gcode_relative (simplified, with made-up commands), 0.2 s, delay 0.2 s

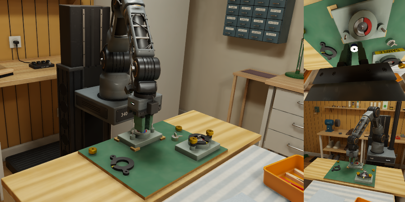R 444 -210 82, 0 0 -100, 4 100 0, 19. Base. Camera 1051 -854 482, -63 70 -33, 73 68 6

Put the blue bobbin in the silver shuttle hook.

G91 G1 X-6.8 Y6.3 Z-3.9 A-0.1 B0.1 C0.2 S17.6
